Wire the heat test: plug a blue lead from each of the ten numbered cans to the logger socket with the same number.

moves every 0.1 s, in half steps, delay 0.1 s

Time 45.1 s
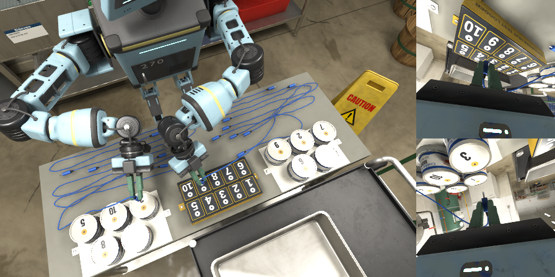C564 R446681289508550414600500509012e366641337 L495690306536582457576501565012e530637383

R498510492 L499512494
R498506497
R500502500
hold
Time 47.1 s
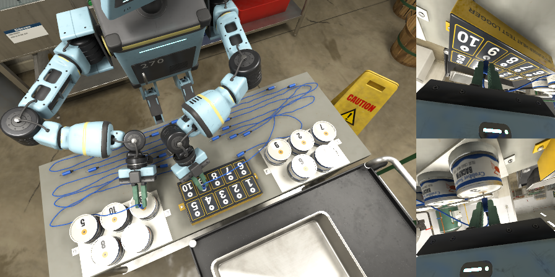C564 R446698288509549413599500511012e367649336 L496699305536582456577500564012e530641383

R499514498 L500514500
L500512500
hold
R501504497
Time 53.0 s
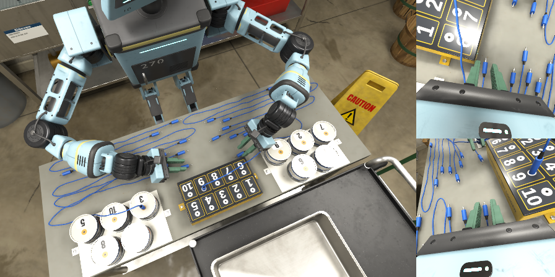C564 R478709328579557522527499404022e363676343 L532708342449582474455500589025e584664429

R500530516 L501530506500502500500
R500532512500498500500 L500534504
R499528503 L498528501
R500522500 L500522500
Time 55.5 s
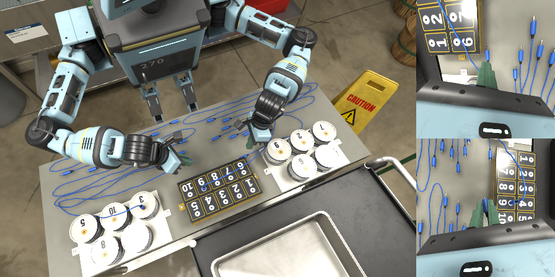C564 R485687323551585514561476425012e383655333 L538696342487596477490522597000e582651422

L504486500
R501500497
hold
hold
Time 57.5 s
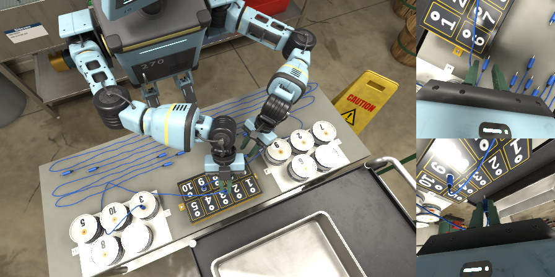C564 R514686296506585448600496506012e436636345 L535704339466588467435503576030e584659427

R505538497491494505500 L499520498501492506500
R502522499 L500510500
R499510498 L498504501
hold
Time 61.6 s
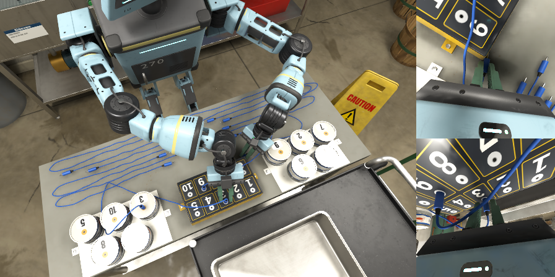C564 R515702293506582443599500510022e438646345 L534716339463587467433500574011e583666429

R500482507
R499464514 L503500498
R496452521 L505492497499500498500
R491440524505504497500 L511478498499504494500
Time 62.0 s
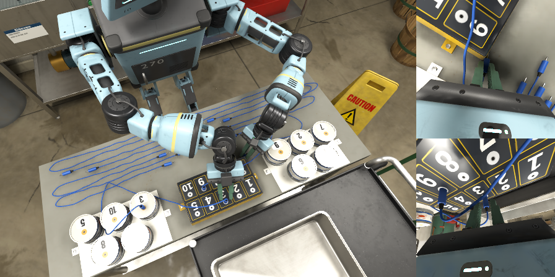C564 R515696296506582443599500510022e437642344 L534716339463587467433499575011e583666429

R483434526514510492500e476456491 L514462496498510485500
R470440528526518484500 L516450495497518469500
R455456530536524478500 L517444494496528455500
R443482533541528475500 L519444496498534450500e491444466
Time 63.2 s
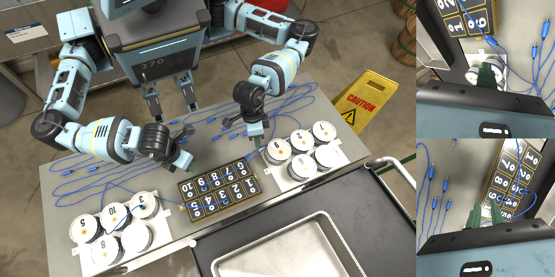C564 R482687320538592507577473442022e384651333 L546685339533588466513531594000e578638416

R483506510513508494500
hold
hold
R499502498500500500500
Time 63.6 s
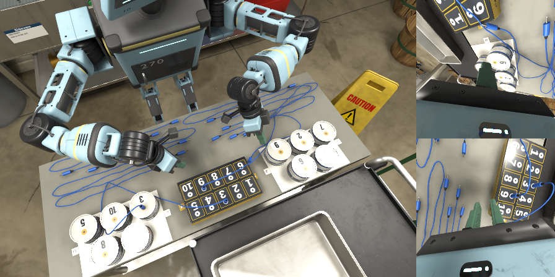C564 R478688322543589513571475434022e380653333 L548682339540584463523530593000e578638416

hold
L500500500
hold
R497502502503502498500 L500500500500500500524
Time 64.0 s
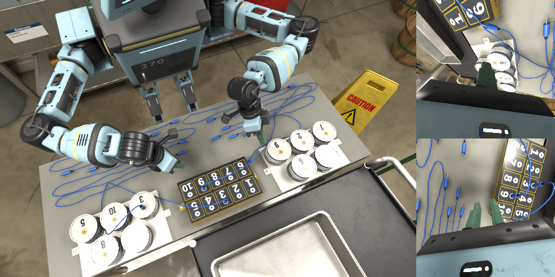C564 R477688322544589513571475434022e380653333 L548682339540584463523530593000e578638416

R476508515515512491500 L499502498496494505500
R453516526531522481500 L497506495492488514500
R444526534538528474500 L496510493487478524500
R445536533542530472500 L497514490480468533500
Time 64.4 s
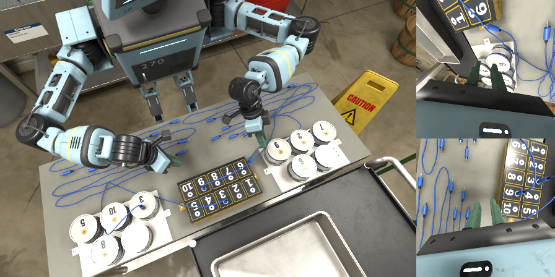C564 R471691326554582521561480423022e366660338 L547683338536585462515535593024e579640417

R458552528543528474500 L497522488476462541500
R474564518539526476500 L498524485475460543500e515532521
R486560508531520481500 L498524485475460543500e515530524
R491548505519512489500 L496524486476460541500e516534526
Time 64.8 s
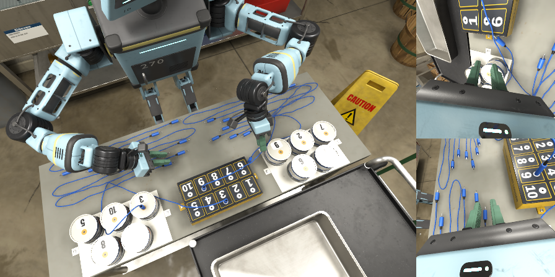C564 R463703331573562529540496408022e351671347 L547687336521587455475549583024e582647422

R497530502509506495500 L497524488476464538500e513534525
R498520501 L495526491478466537500e510546524
R500508500 L495516491481472530500e500580519
L497518495486478523500e487612513
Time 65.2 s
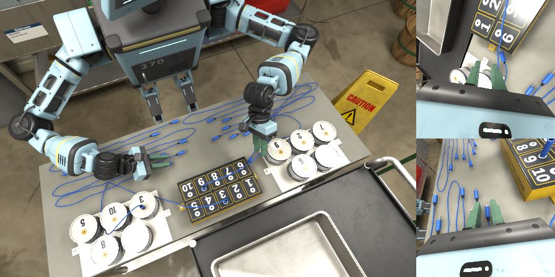C564 R462708332577557529536500407022e350673349 L546692333511583445440550563024e584659426

L498514497488482519500e476616510
L498512497488482519500e466608509
L500512496486480520500e456606508
L500516496485476525500e436620511
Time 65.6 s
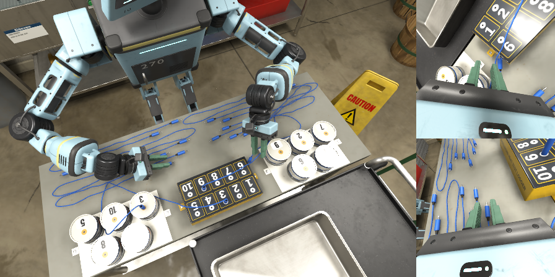C564 R462709332576557529536500407022e350673349 L545695332506578438425544548024e576683429

L498524497482472532500e413630511
L497524495479466534500e391628513
L499526494476462538500e369620512
L498504501502502499500
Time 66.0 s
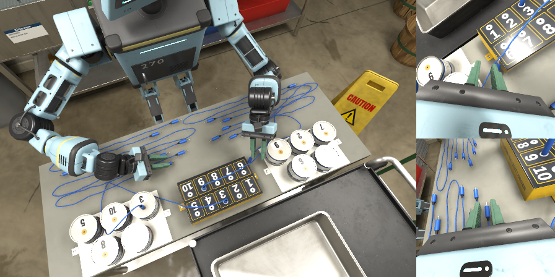C564 R462708332576557529536500407022e350673349 L547697331505571430410534527024e563702431

L509500499500498500500
hold
hold
hold
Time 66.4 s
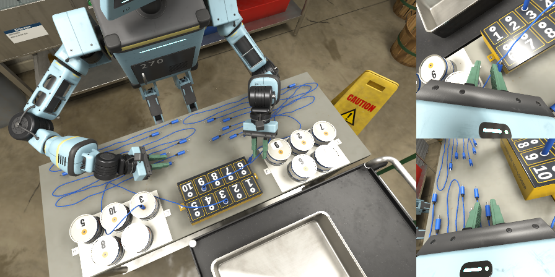C564 R461709332576557529536500407022e350673349 L546697332505571430410533528024e563702431

L503484498501510490503e498496489
L503464498502524476500e500488481
L503504498500500500500
hold
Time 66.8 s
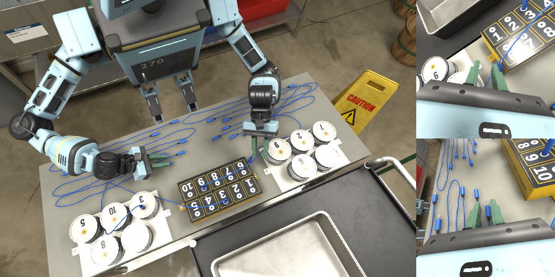C564 R461709332576557529536500407022e350673349 L547696332505571430411535529027e563702430

L503504501
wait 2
L503500501
L503492501
L501486502
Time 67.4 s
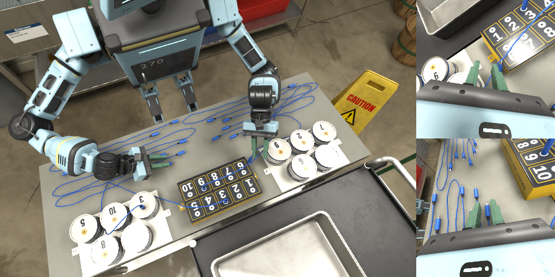C564 R461709332576557529536500407022e350673349 L547696332505571430411535529027e563702430

L499484503
hold
L498496501
R500502500
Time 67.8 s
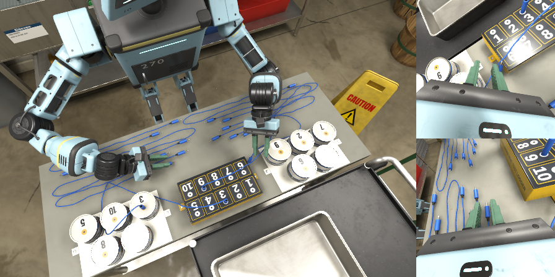C564 R462709332576557529536500407022e350673349 L547693332505571430411535529027e563701429

hold
L500500500
L498488501504504500500e492498486
L496476500510508501500e484494470
L493472500515512502500e491482461
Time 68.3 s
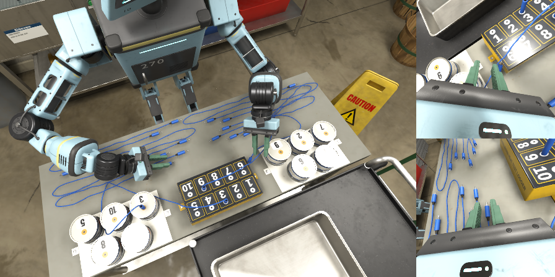C564 R462709332576557529536500407022e350673349 L546691332503573431412534532027e562700426

L491474501519514505500
L490482503524518504500
L490488503524520504500e511458468
L489496502524520504500e511460472
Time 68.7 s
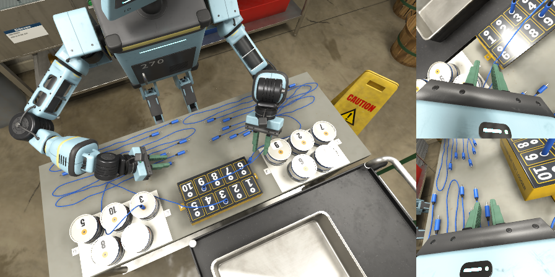C564 R462709332576557529536500407022e350673349 L545687333495581442415527545027e562695419

L490502503525520503500
L488510503524518504500
L489516502524518504500
L489522502523518503500e500478484
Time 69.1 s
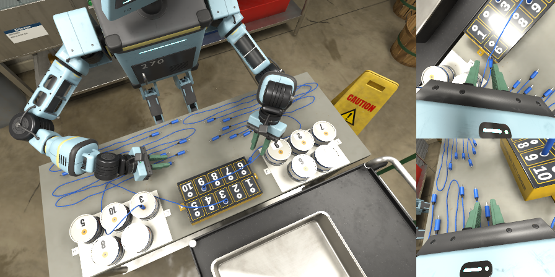C564 R462709332576557529536500407022e350673349 L542688333484591461423513563027e562687412

L490526503521516504500e508474490
L495526503516512504500e509480495
L497520502511510503500e505486497
L497512499505506501500e503492498
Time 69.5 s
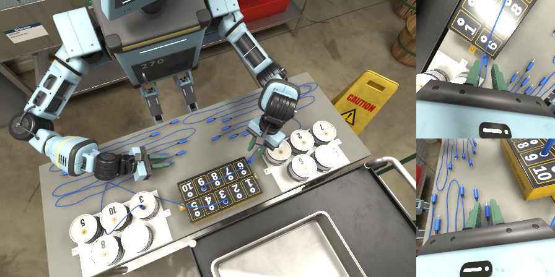C564 R462709332576557529536500407022e350673349 L540692334478595476430502571027e563683410

hold
hold
hold
Le505494501
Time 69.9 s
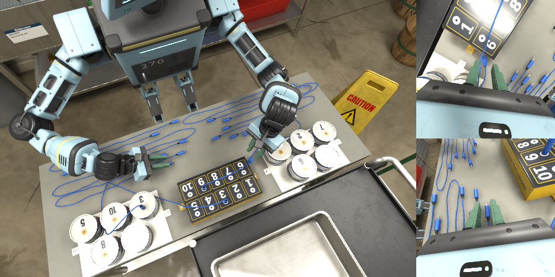C564 R462709332576557529536500407022e350673349 L540694334477595479432500573027e564682410

Le521480508
Le532466514
Le533458513
L500500500500500500500e532456514
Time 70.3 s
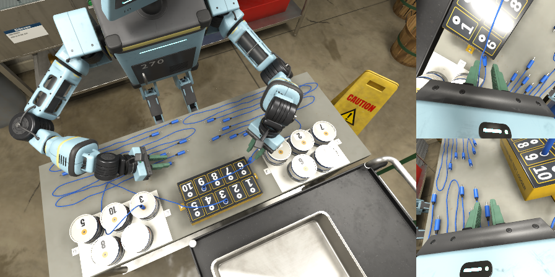C564 R462709332576557529536500407022e350673349 L540694334477595479432500573027e569676412

Le529456513
Le525456511
Le522456510
Le520454509
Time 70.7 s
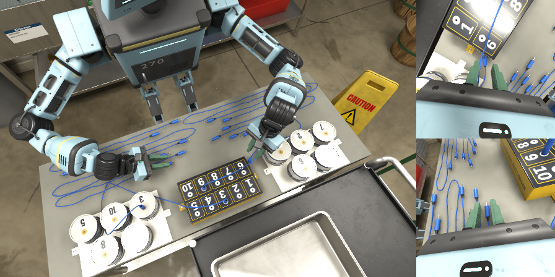C564 R462709332576557529536500407022e350673349 L540694334477595479432500573027e575666415

Le517452508
L503500501e514452508
Le512456509
Le510454505
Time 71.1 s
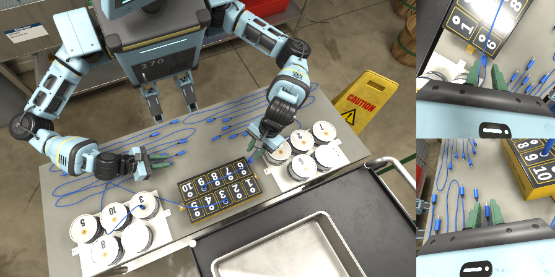C564 R462709332576557529536500407022e350673349 L540694334477595479432500573027e578656417

Le507452503
Le504460502
hold
hold
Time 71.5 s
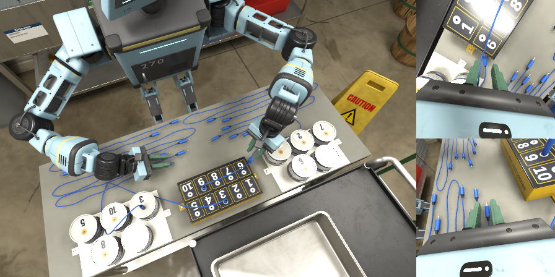C564 R462709332576557529536500407022e350673349 L540694334477595479432500573027e579648417

hold
hold
L504514514496498505495
L507530526491496508500
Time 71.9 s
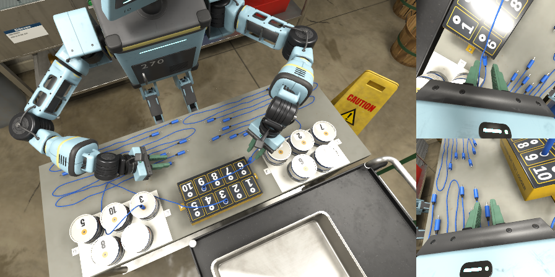C564 R461709332576557529536500407022e350673349 L540695335476594478431500573026e580649419

L509542530491496508500
L506544525492496510500
L498542513
L497534502
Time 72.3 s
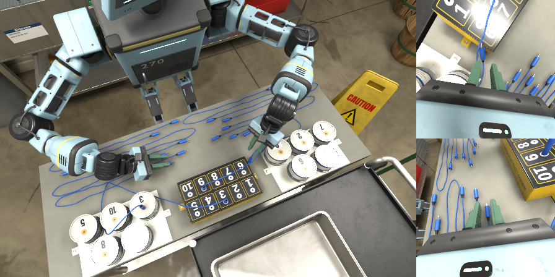C564 R462709332576557529536500407022e350673349 L541704340471591472429500571022e585655427

L493524497
L497518495
L503512489e496498493
L506508482
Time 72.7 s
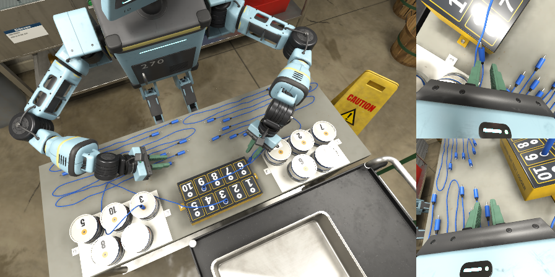C564 R462709332576558529536500407022e350673349 L541709338471591472430500571022e584656426

L499506479
L491510482
L492508486
L492506491
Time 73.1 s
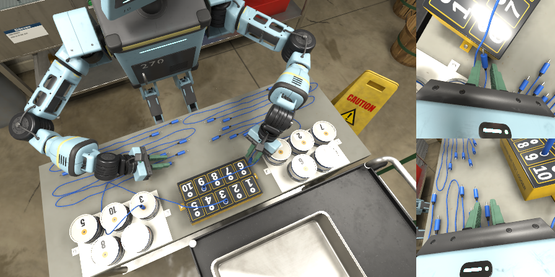C564 R462709332576557529536500407022e350673349 L540710334471591472430500571022e582657423

L495504496
hold
hold
L500500500498500501478
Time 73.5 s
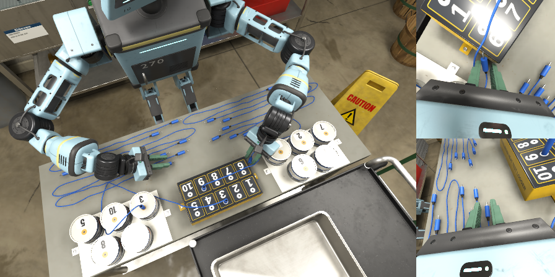C564 R462709332576557529536500407022e350673349 L539711334471591472429500571022e581657422

hold
L500500500500500500500
hold
hold
